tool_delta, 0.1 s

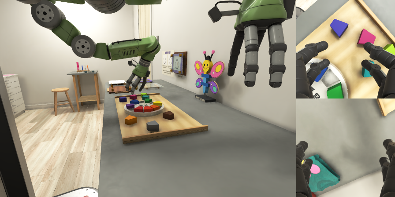R 213 40 324, 0 100 0, 28 0 96, 126, tips 18 -74 147, 18 74 147, -18 74 147, -18 -74 147. L -81 174 836, -39 90 20, 46 0 89, 61, tips 18 39 146, 18 -39 147, -18 -38 146, -18 39 146. Base. Camera 258, 0 27 96, 100 2 0

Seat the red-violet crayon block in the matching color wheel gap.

R500500500m500500500r500500500 L535543524488501523501t500500500i500499500m500500500r500500500 B500500500
